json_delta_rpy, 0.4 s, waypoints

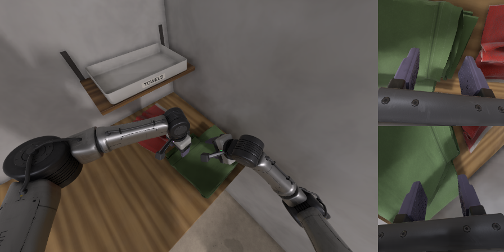R 474 -163 171, 55 32 -77, 74 24 63, 48. L 514 -28 143, 0 0 -100, 84 55 0, 60. Base. Camera 231 -15 665, 59 -11 -80, -19 -98 0

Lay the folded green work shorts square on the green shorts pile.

{"right": {"position": {"x": 3.1, "y": 1.7, "z": 1.1}, "rotation": {"roll": 0.1, "pitch": -0.2, "yaw": 0.0}}, "left": {"position": {"x": 25.7, "y": -6.8, "z": -52.4}, "rotation": {"roll": 0.1, "pitch": -0.2, "yaw": 0.0}}, "base": {"forward": 0.2, "left": 0.1, "turn_left": 0.0}}
